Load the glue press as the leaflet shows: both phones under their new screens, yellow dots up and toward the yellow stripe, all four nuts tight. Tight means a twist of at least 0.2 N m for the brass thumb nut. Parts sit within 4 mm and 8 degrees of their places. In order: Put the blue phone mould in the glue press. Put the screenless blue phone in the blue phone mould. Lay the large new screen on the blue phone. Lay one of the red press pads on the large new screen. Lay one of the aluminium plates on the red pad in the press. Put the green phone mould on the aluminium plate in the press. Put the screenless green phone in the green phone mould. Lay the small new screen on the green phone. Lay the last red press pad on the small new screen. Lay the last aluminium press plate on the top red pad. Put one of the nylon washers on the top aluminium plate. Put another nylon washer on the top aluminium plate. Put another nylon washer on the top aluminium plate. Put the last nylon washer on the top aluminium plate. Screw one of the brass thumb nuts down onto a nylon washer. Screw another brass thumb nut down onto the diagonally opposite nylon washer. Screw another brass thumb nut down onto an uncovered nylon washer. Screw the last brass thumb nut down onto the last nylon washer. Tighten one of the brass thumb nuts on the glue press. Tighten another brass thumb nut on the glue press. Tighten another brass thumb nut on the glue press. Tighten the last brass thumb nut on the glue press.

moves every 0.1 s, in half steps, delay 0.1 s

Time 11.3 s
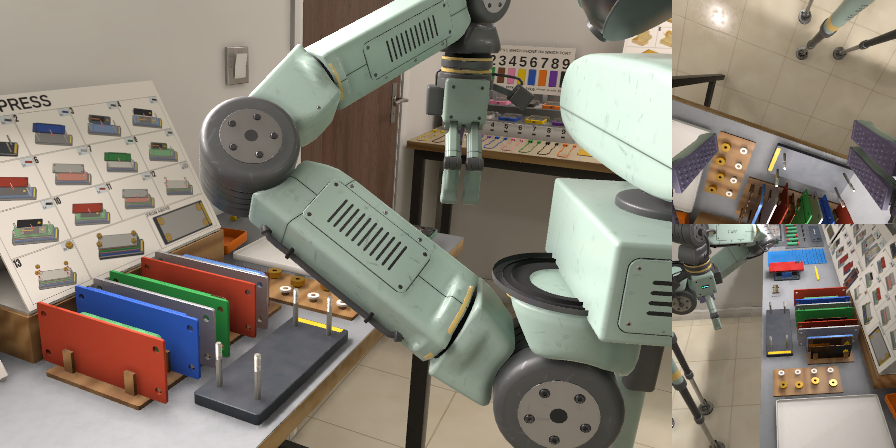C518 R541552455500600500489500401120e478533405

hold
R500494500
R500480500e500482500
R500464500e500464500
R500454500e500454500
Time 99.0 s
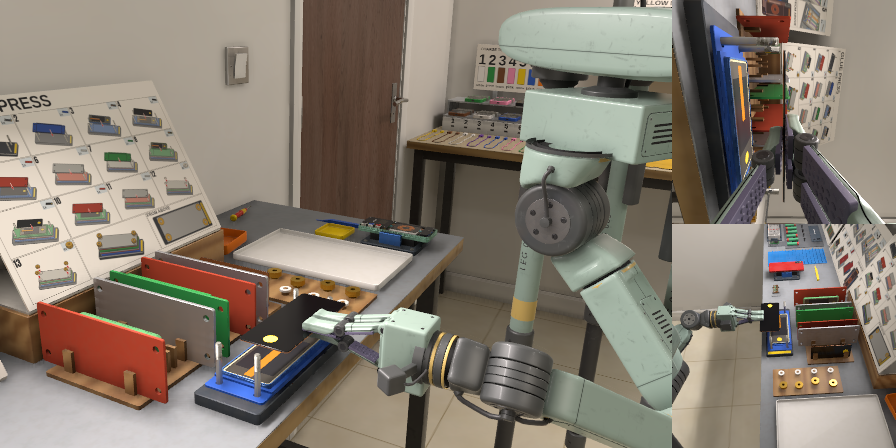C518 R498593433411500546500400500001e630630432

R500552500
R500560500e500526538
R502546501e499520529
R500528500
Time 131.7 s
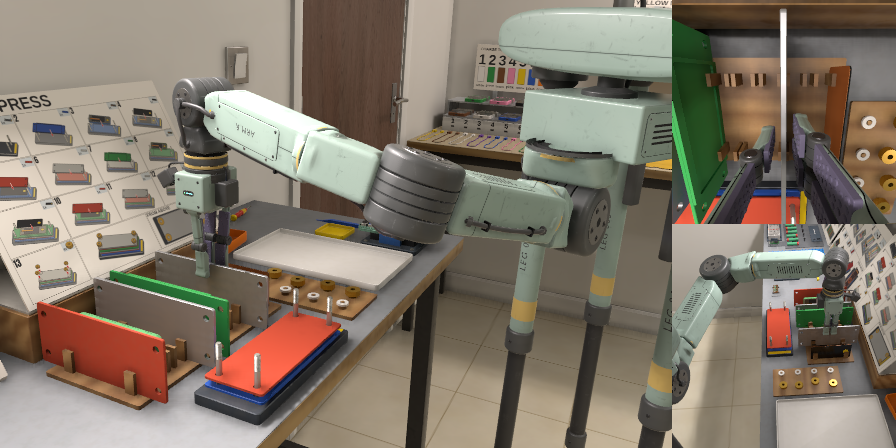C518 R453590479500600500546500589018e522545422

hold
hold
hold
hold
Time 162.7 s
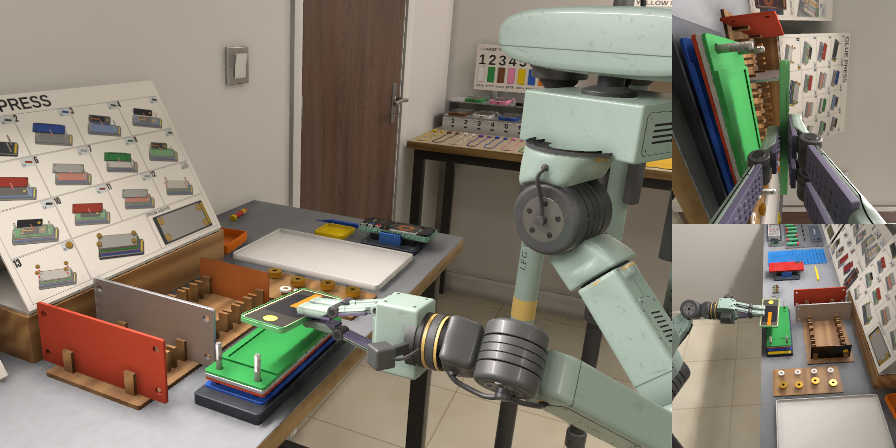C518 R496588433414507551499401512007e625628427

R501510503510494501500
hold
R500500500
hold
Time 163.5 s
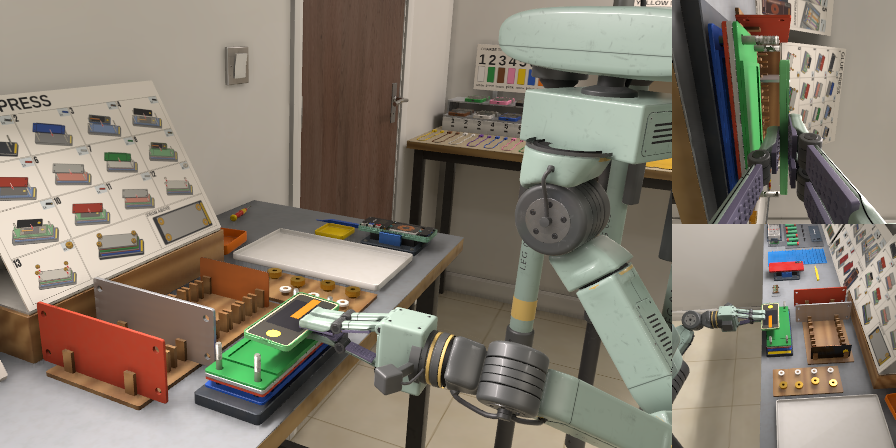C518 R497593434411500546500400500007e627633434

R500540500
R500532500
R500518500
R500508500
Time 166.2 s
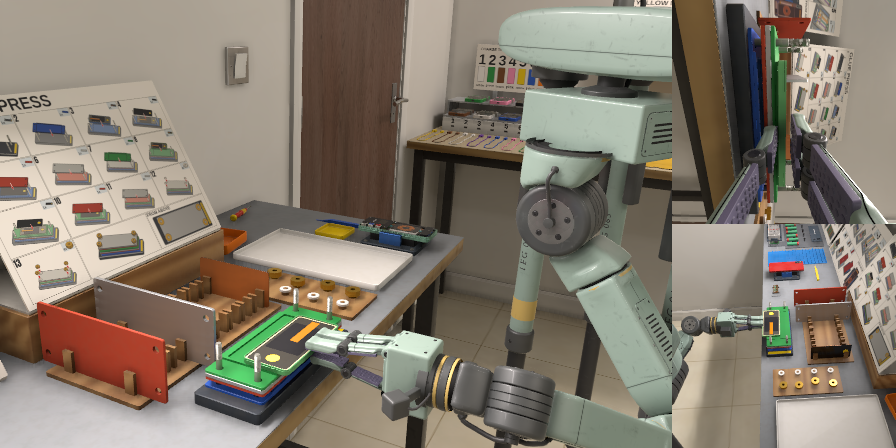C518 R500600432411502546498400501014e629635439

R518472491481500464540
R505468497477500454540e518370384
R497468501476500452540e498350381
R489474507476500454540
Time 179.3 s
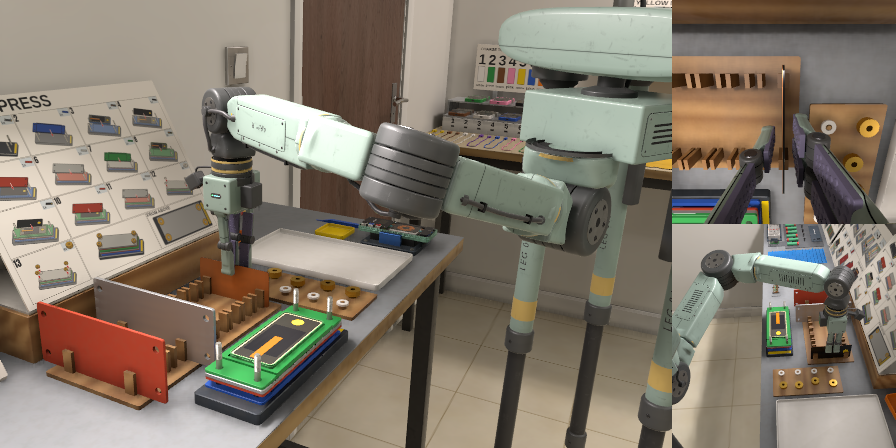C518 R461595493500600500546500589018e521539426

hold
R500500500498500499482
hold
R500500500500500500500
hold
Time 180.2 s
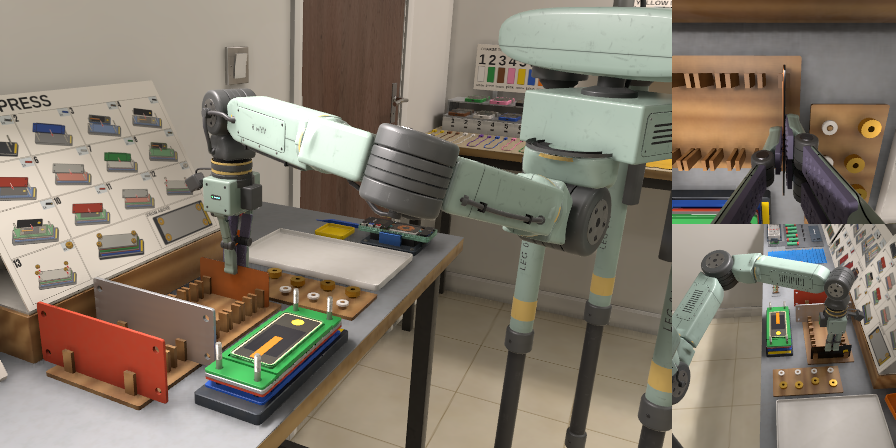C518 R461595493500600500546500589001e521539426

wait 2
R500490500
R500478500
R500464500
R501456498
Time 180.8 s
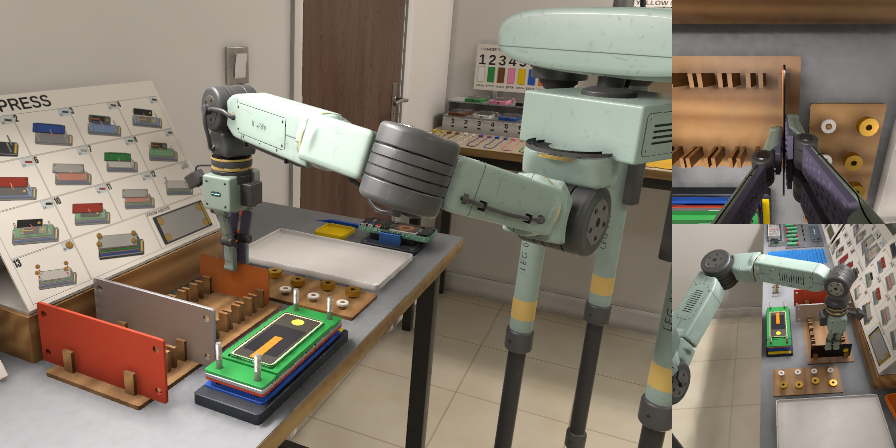C518 R461593493500600500545500589001e521538426

R510446495503500505500
R523440489506500513500
R544432477513500523500
R562426466518500534500
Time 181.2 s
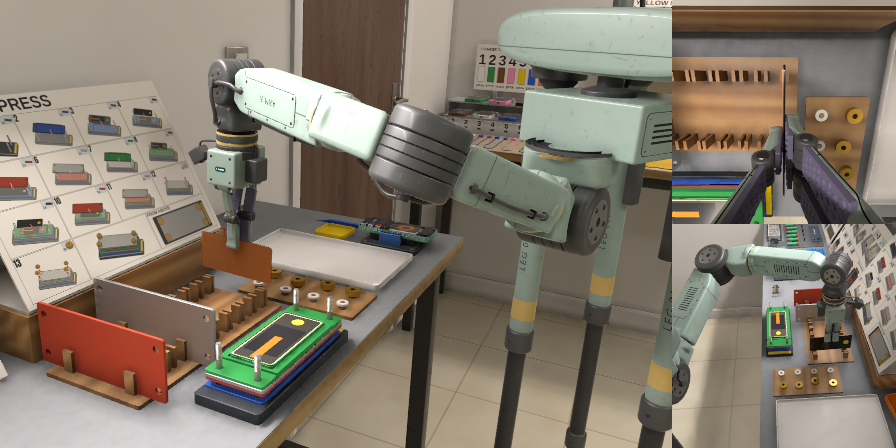C518 R462584493497600501545500589001e525534424

R568428460524498536500
R563442456530492529500e612538411
R548466453538484519500e603566421
R537486447544476513500e600586430
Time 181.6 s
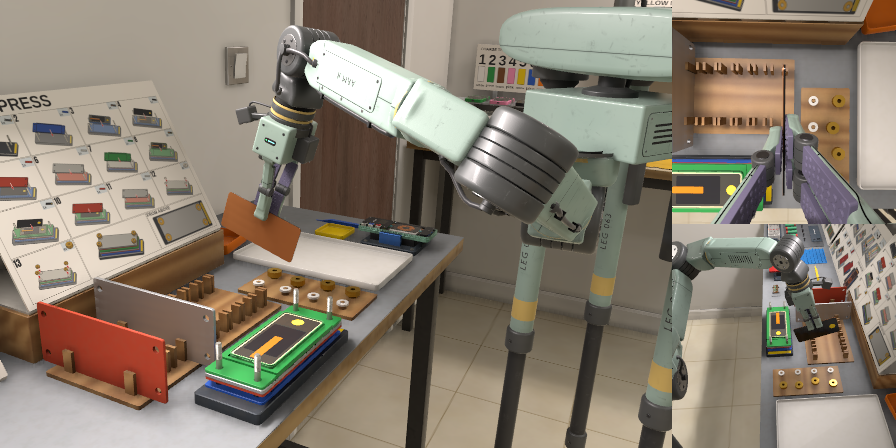C518 R474569486474595515544499590001e548535406

R529496444548472508500
R527498444551472507500
R525504445551472507500
R524512447549472506500
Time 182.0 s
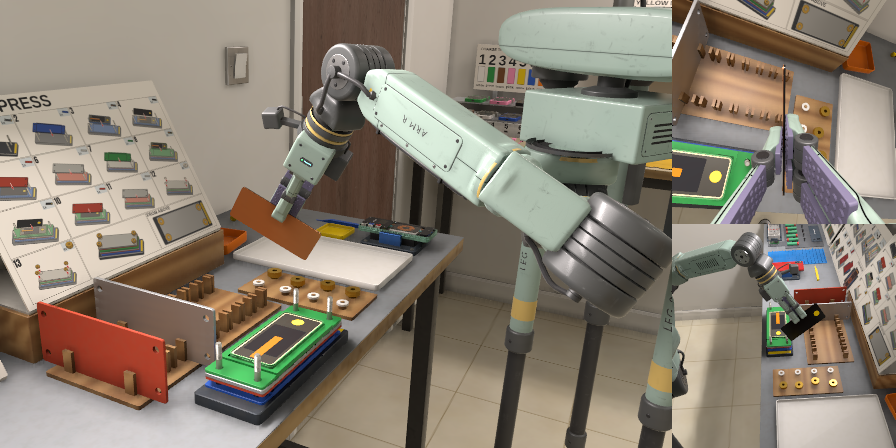C518 R483566473459582541527469591001e569554393

R524520447549472506500
R522526446547474505500
R523528444549474506500
R523528444549472506500
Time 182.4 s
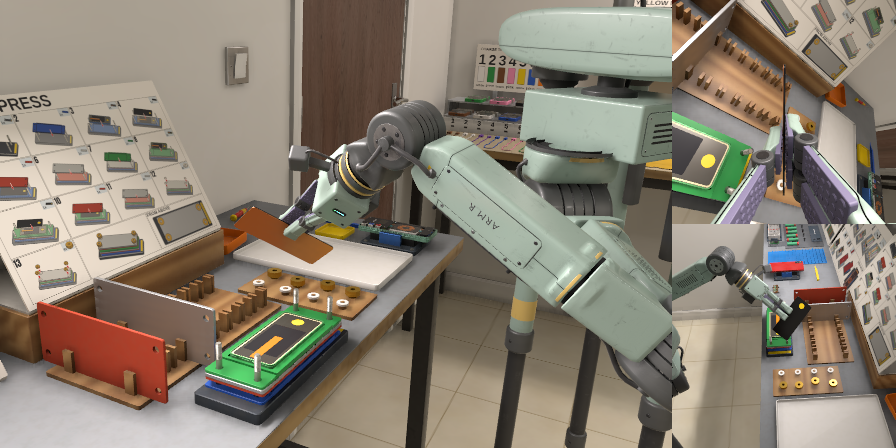C518 R488570462445561557512439578001e590579391

R526532441549472506500
R527536439547472505500
R529540434549472506500
R528540436547472505500
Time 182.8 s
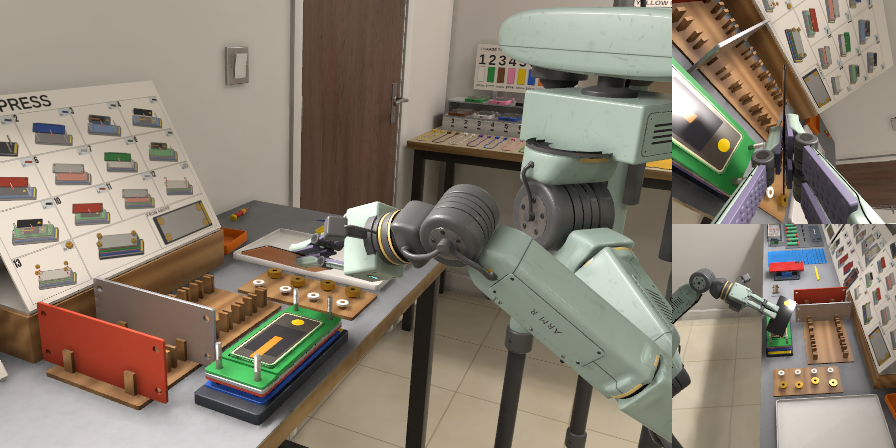C518 R493577449430537562502415553001e609606403

R521540444545474505500
R513540456543476504500
R503540467539478505500
R495540477533480503500
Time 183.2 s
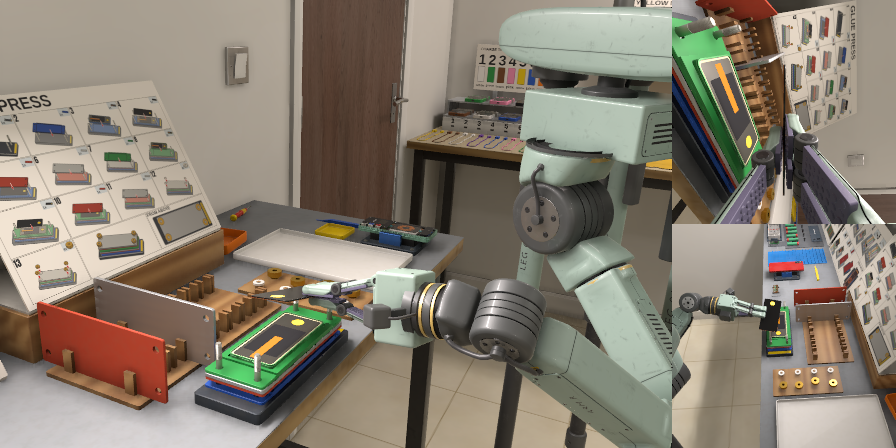C518 R498585437418513555499402521001e620629424

R492532487525484502500e496550568
R494522492516490501500e493534551
R497512497508496501500e497516527
R499504497503498499500e502502507
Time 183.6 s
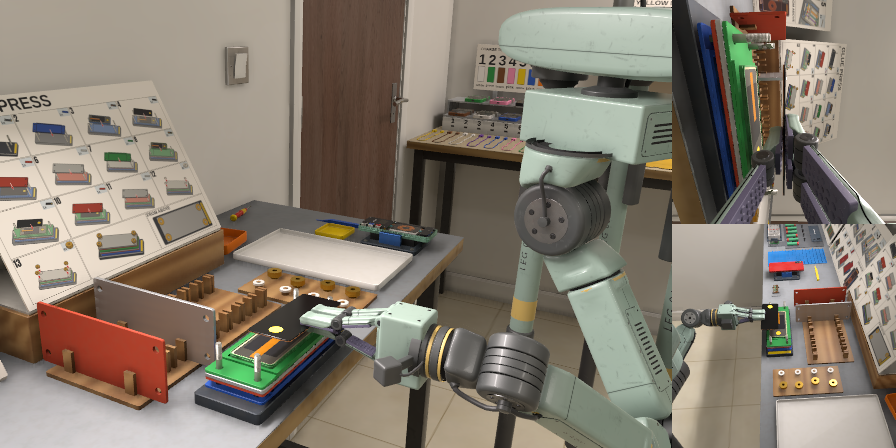C518 R497591434412501547500400503001e619640439

R500500500e503500499
R500500500500500500500e503500499
hold
hold
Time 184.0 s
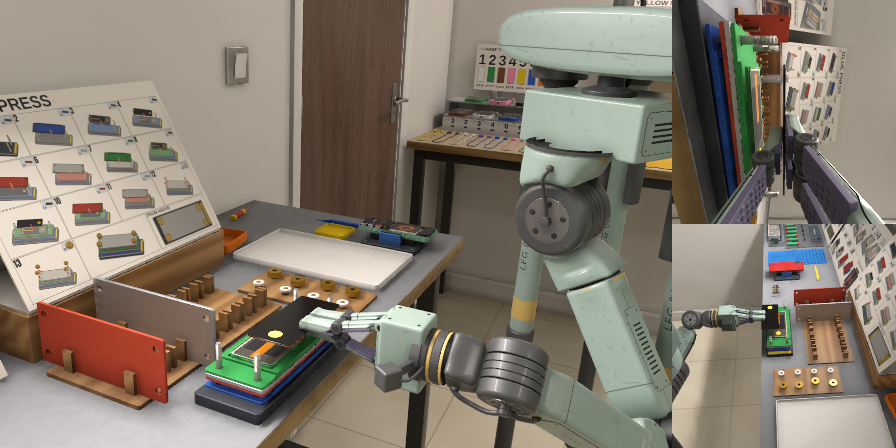C518 R497592434411500546500400501001e620640440

R500510500
R500520500
R503530499
R503534499
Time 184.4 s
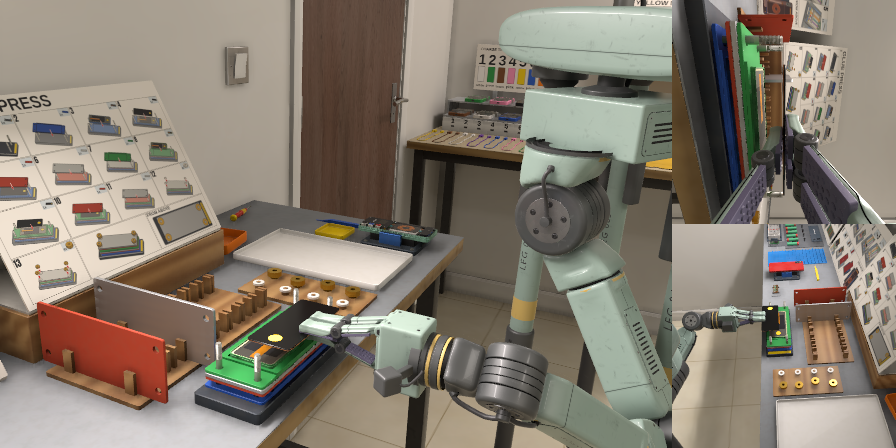C518 R497594434411500546500400500001e620641441

R500528500
R499516502
R500506500
hold
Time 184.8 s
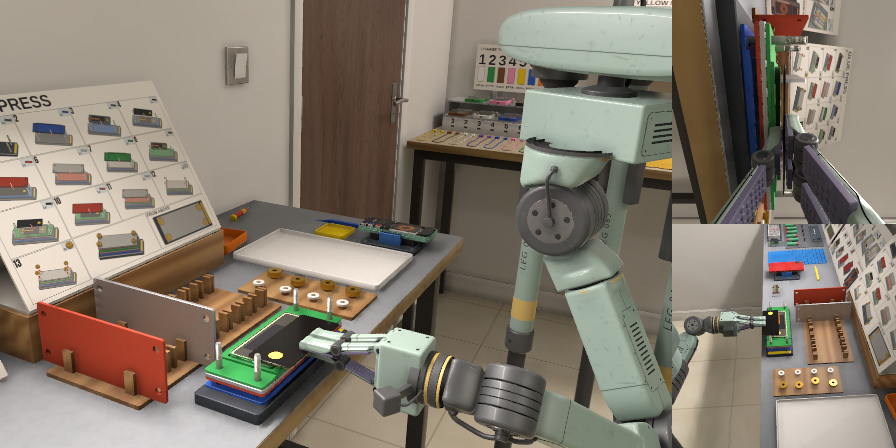C518 R497600434411500546500400500001e620643445

hold
hold
R500500500502500501514
R500500500502500501503
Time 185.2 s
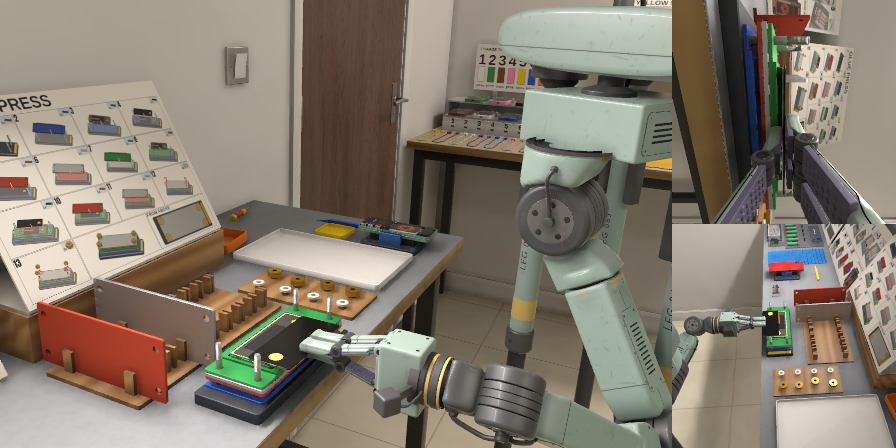C518 R497600434411500546500400500001e620643445

R505500497500500500500
R513500494
R521498488497500495540
R526492486494500487540
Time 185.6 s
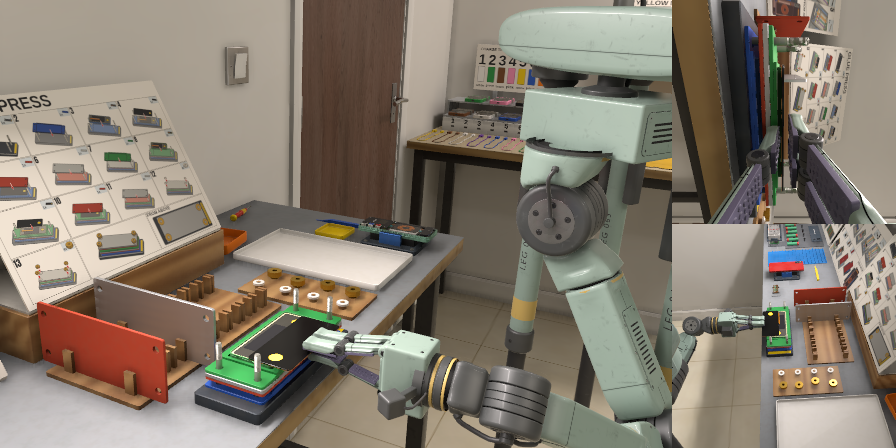C518 R499600433411500546500400500008e621643446

R523482489487500477540
R515472492481500464540
R505468497477500454540e525384371
R497468501476500452540
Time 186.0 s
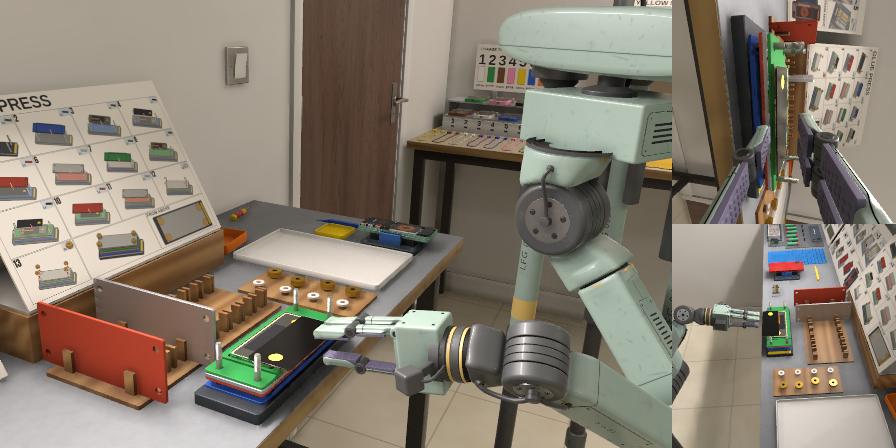C518 R503597430413519545484402509028e628632433

R490472505476500454540
R482476509474500453532
R477480511474500451500
R475480513474500451500
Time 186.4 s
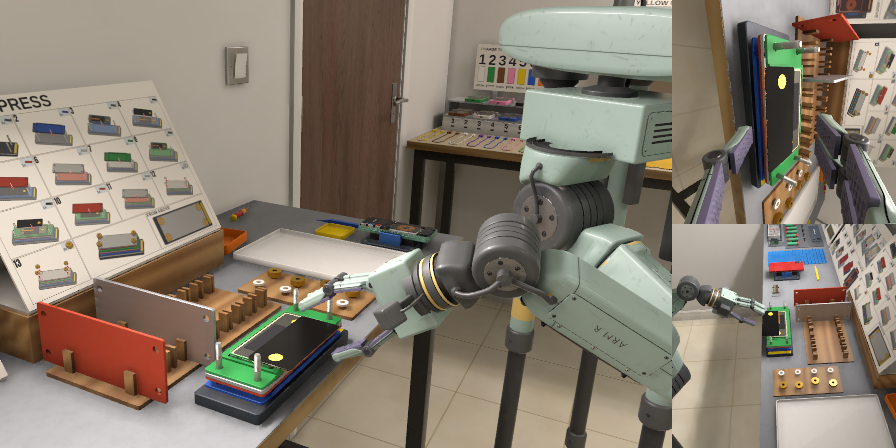C518 R500590432429559537447420528068e625601406

R477482513476500452500
R478488514476500454500
R477496511476500454500
R480506510476500454500
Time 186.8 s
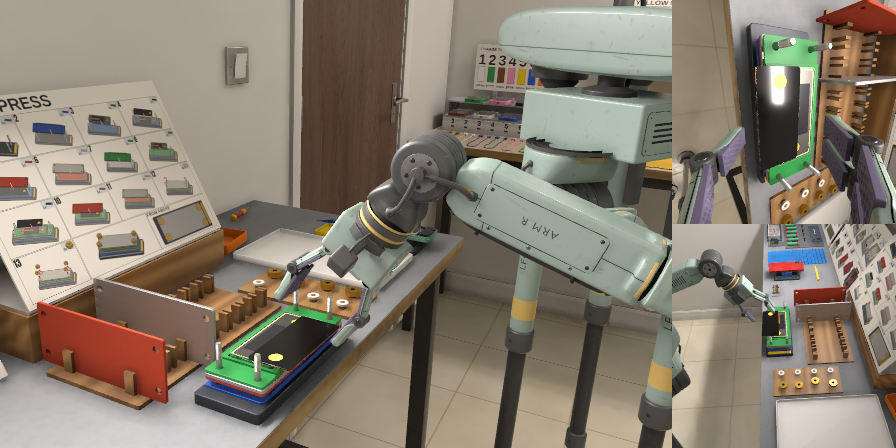C518 R496587434451584526426445539078e606567393

R480512510474500453500
R480514510474500451500
R482510509478500459500
R487506508482500466500
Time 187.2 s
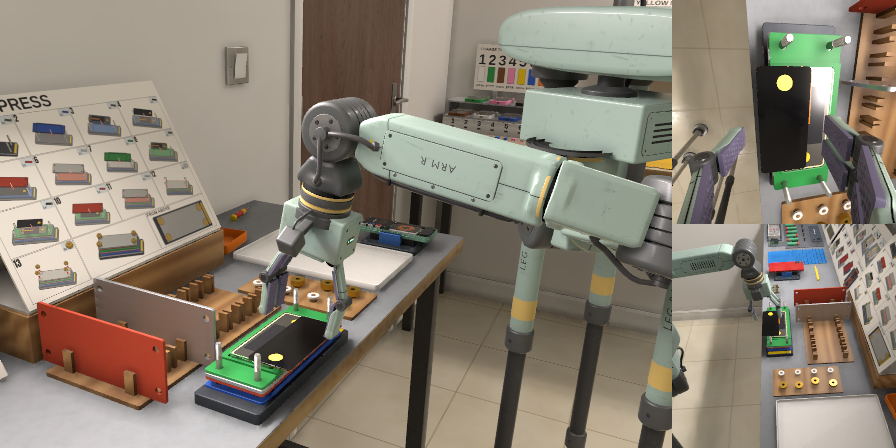C518 R491589436483598509413481545078e582545393

R492504504488498479500
hold
R500502500498500499500
hold
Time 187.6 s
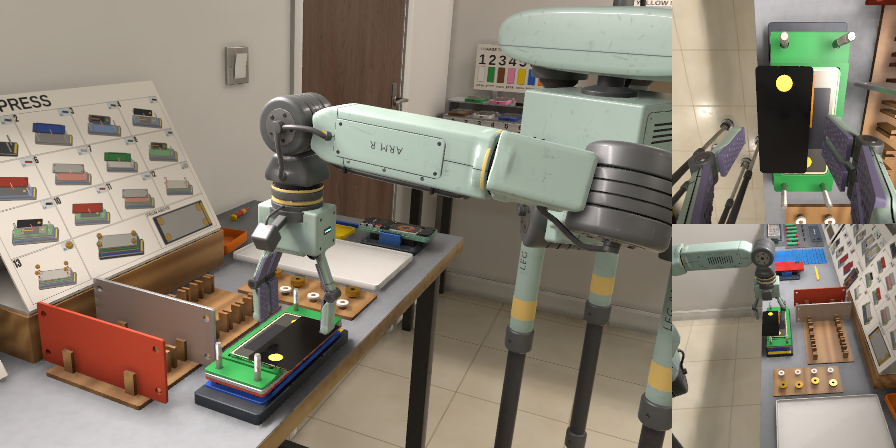C518 R489590437500600500411500546078e570537397

R500500500
R500504500
R500512500
R502522501
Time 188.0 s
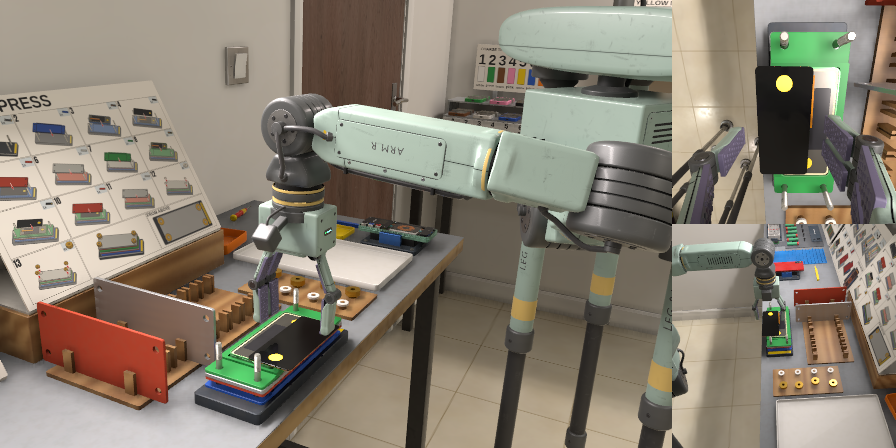C518 R489591437500600500411500546078e570537397

R501528503500502500500
R499524502
R500516500
R500508500
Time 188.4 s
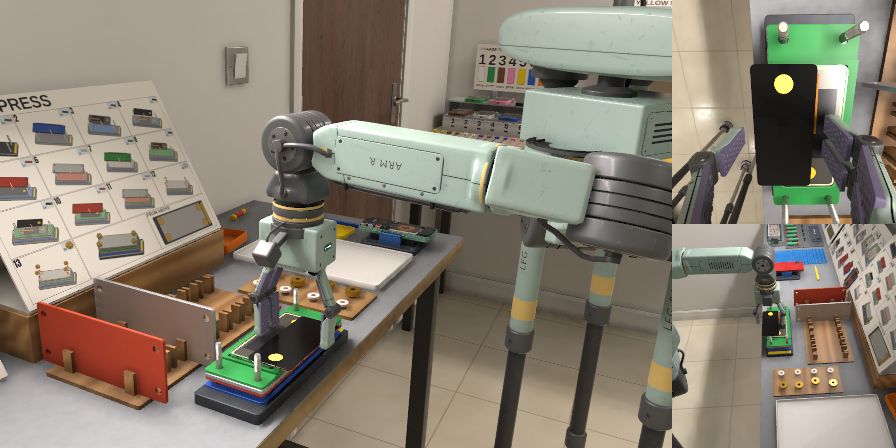C518 R489596438500600500412500547078e570540397

R500504500
hold
R500500500500500500472
hold
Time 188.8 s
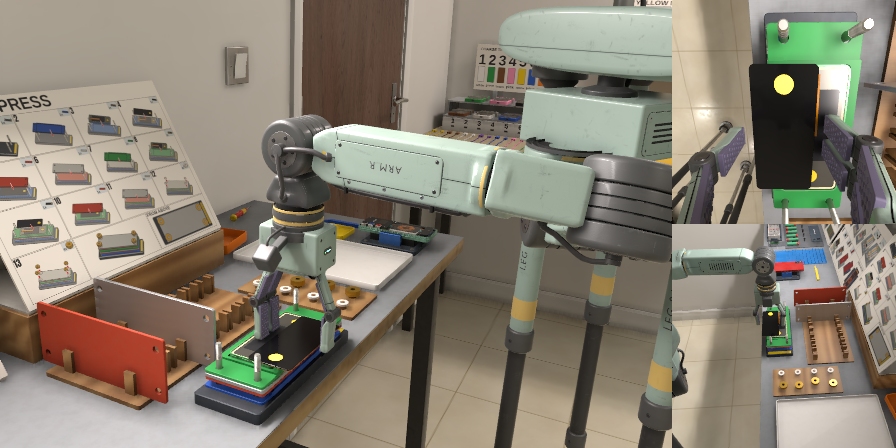C518 R489597438500600500412500547078e570540396

hold
hold
hold
hold
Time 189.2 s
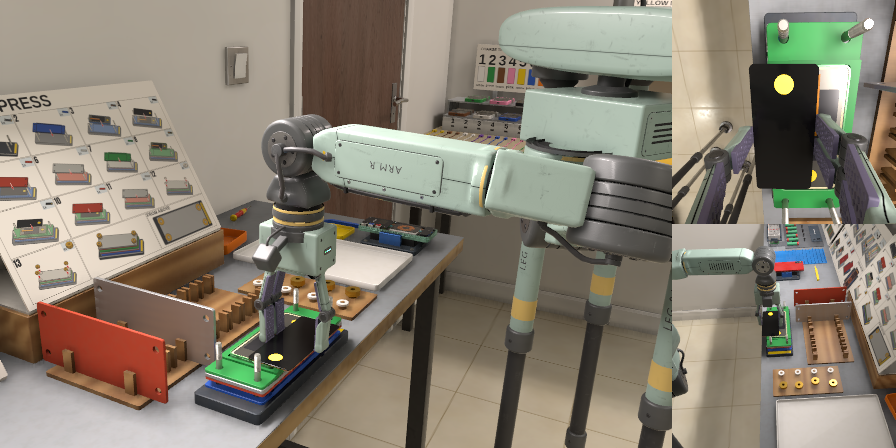C518 R489597438500600500412500547061e570540396

hold
hold
hold
hold
R500480500e500500500
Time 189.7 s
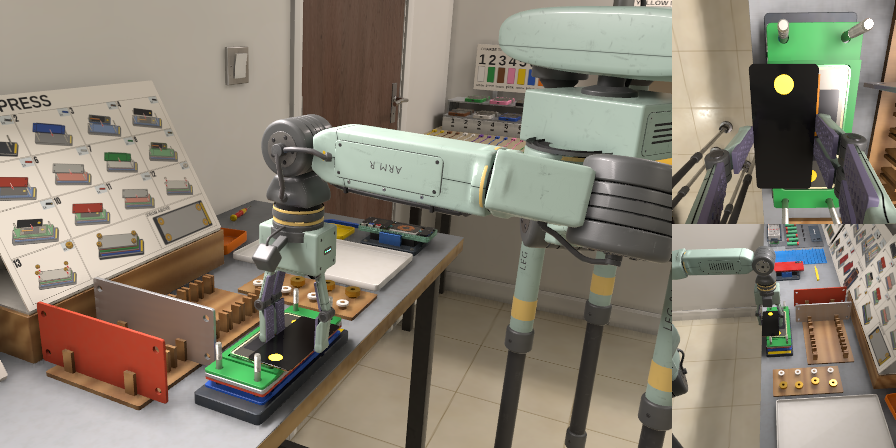C518 R489597438500600500412500547061e570540396

R500458500500506500500
R500442500500530500500
R500440500500556500500
R497456501500580500500
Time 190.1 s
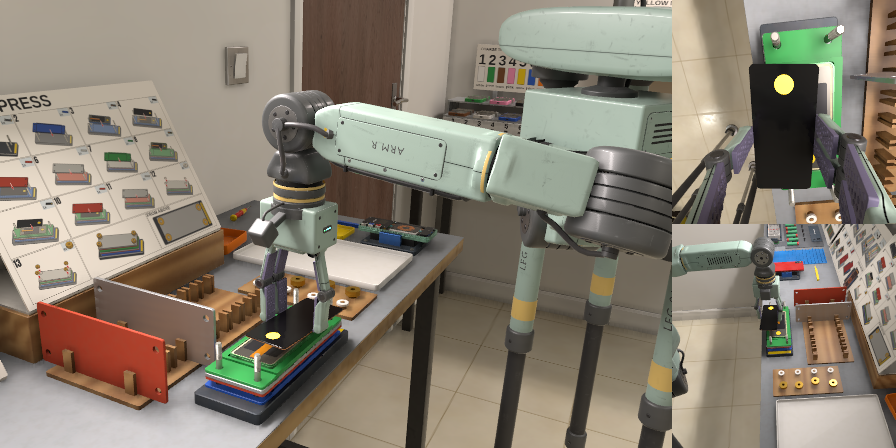C518 R489587438499600500419500559061e570539397

R495480503501596498500
R492494504501604498500e481514500
R492498506500606500500e489502502
R494498504499604502500e493500502
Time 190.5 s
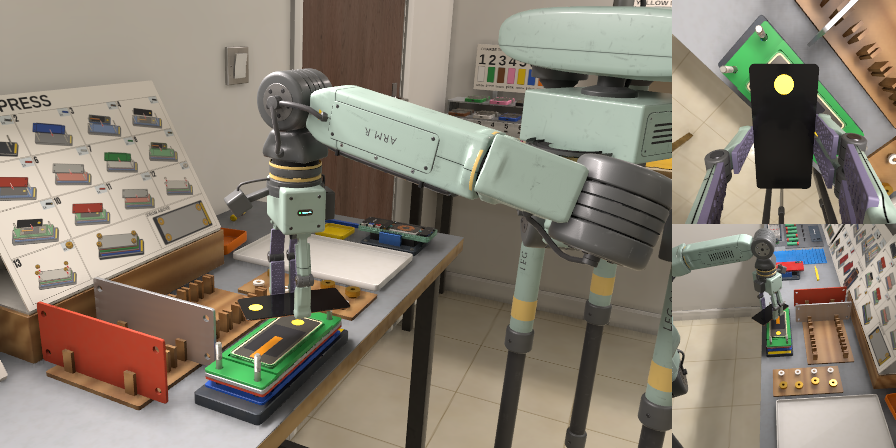C518 R488583438500600501476500597061e567541397

R494500504499606502500e495496503
R492500506500608500500
R492502506500606500500e489502502
R492502506500604500500e492496504
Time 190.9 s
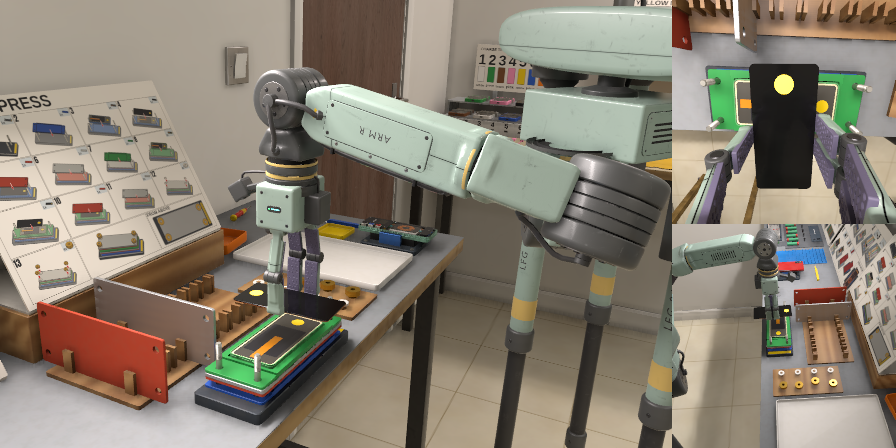C518 R487583439500600500542500591061e565541397

R492502504499606502500e491500503
R490504505499604502500e492496504
R490506505500606500500e489504502
R492508506500606500500e485512501
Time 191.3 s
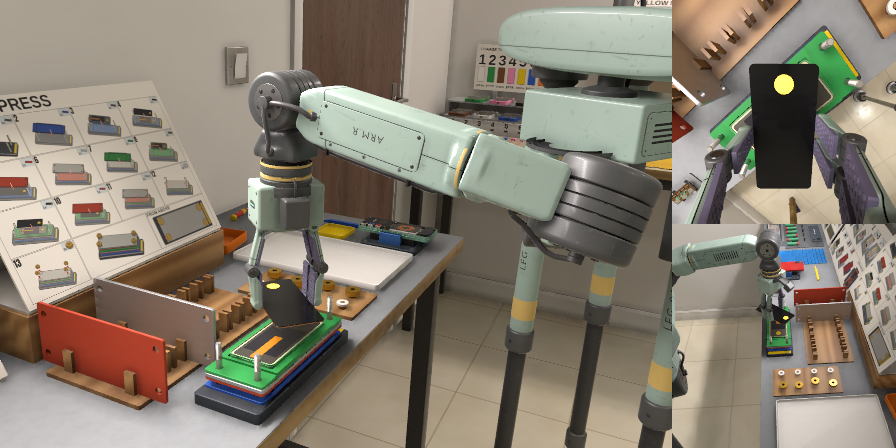C518 R485584440500600500596500528061e563541398

R492512506500602500500e491502501
R494530504500582500500e496508499
R497544503500558500500
R500548500500534500500
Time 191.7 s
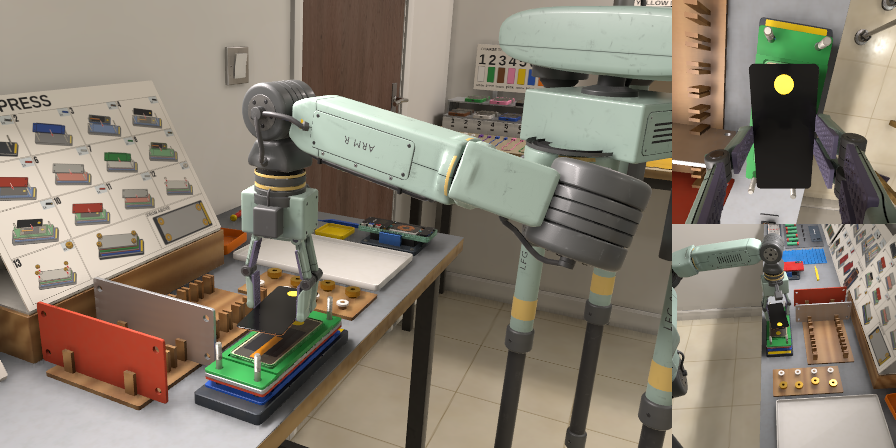C518 R484588441500600500593500464061e561542398

R501538498
R500522500
hold
hold
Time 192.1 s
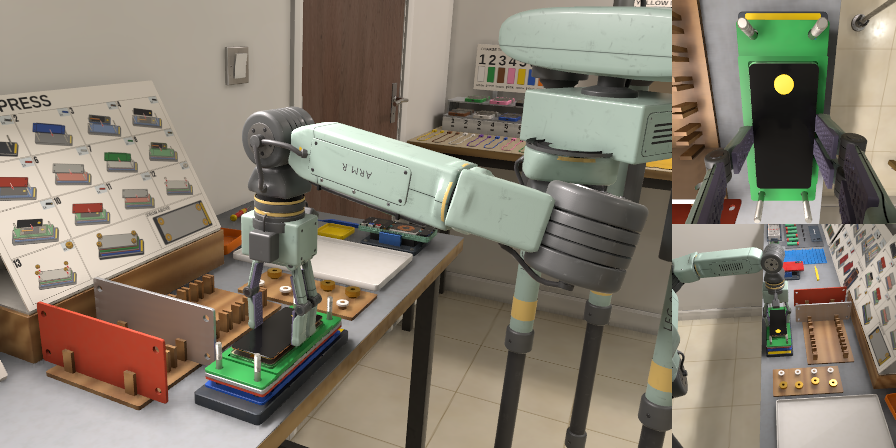C518 R483595441500600500589500454061e561547397

hold
R500502500
R498504499
R498506499
R499506497
hold
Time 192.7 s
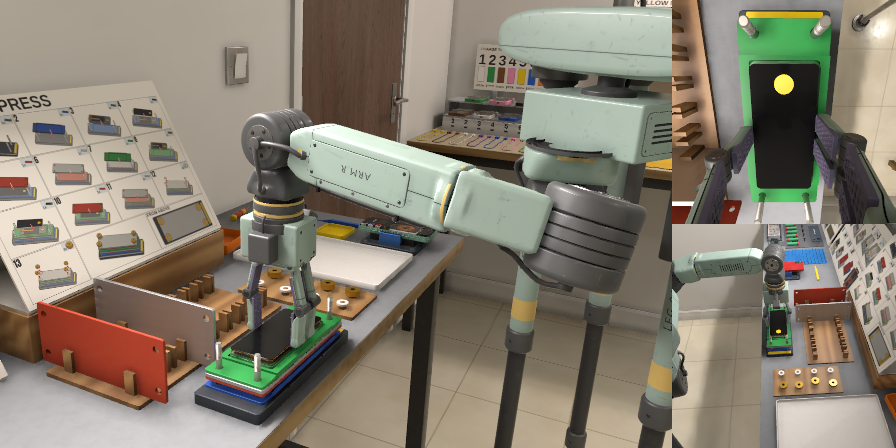C518 R483595441500600500589500455061e561548397

hold
R500500500
hold
R500500500500500500514
R500500500500500500507
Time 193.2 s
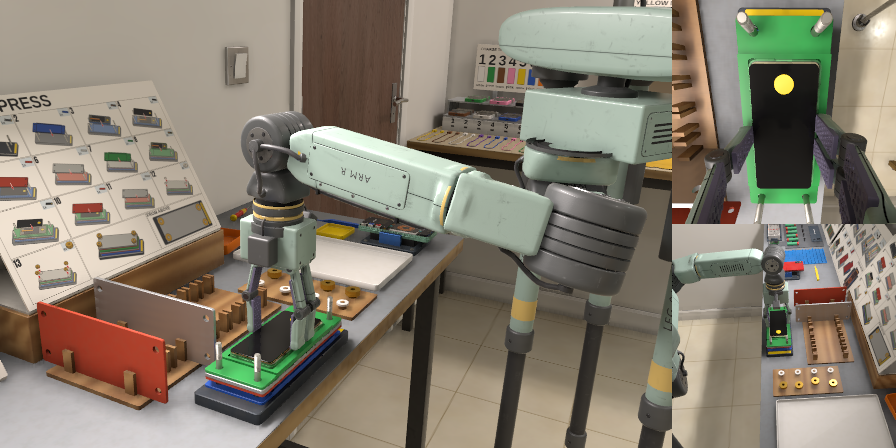C518 R483596441500600500589500455061e561548397

hold
hold
hold
R500492500
R500484500500500500472
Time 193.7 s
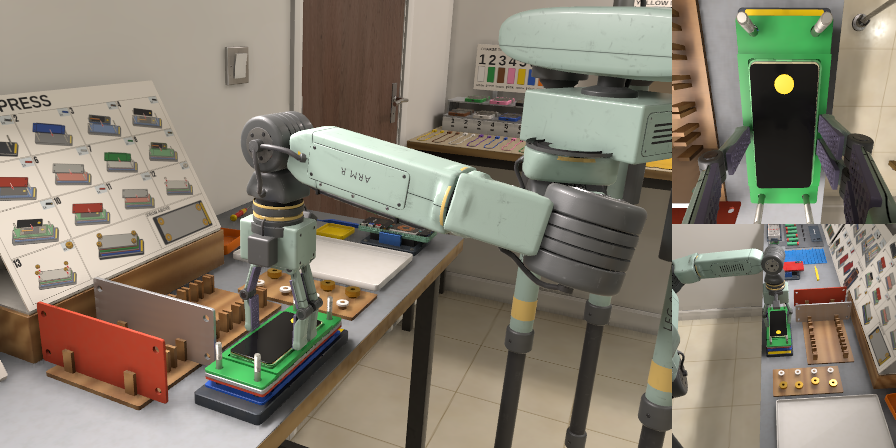C518 R483596441500600500589500455068e561548397

hold
hold
hold
hold
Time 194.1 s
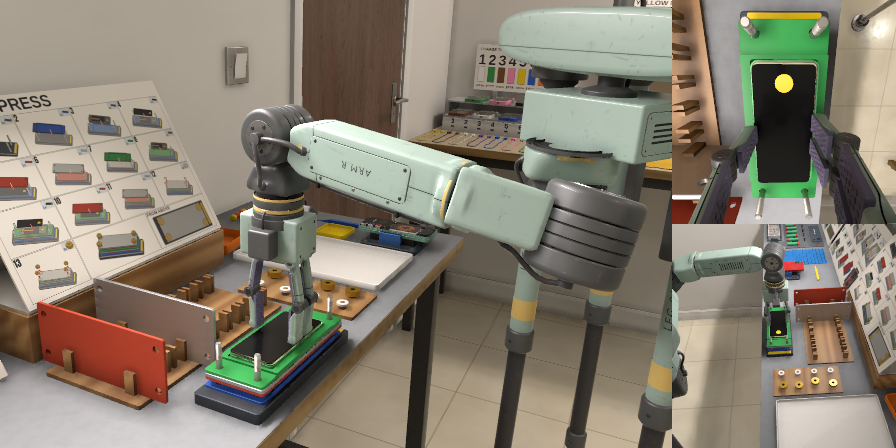C518 R483594441500600500589500455050e561547397

R500498500
hold
hold
hold
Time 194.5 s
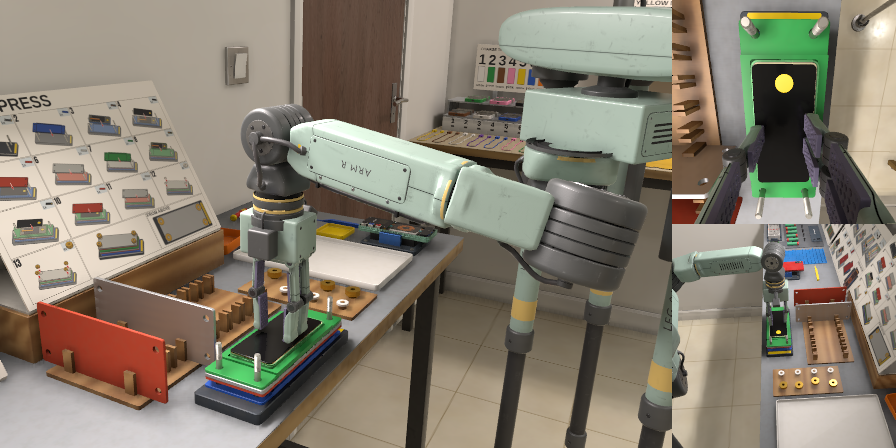C518 R483594441500600500589500455040e561547397

R500504500
R500508500
R500510500
R500510500
R502506501
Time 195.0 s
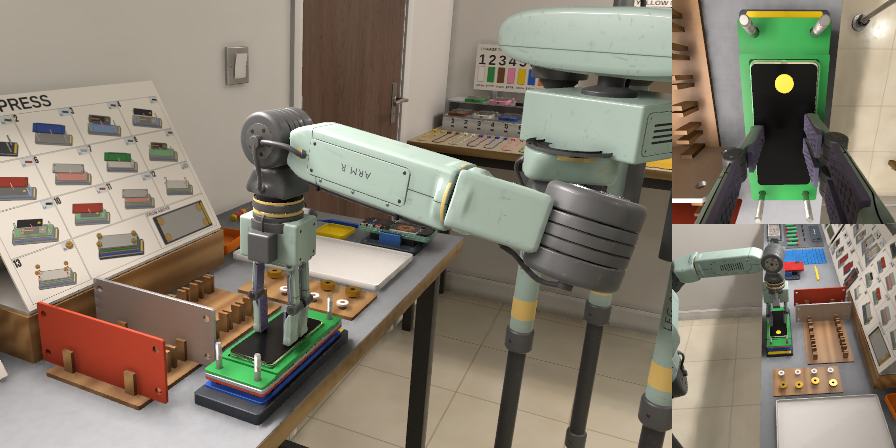C518 R483595441500600500589500455040e561547397

hold
R504504501
hold
R504502501
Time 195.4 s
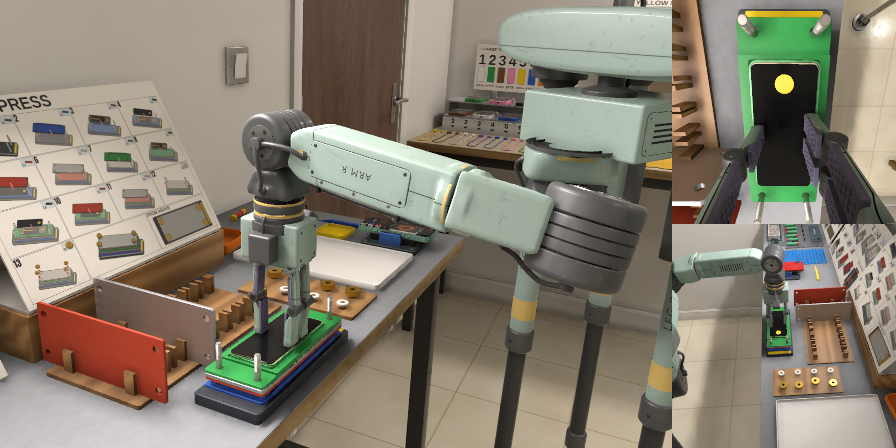C518 R483596441500600500589500455040e561548397

R504502501
R504502501
R504502501
hold
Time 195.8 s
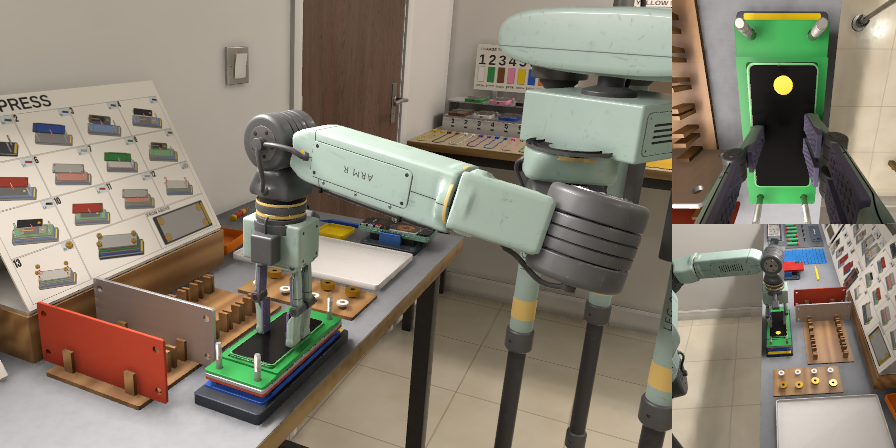C518 R484596441500600500589500455040e561548397

hold
hold
R502490501
R502478501
R500470500
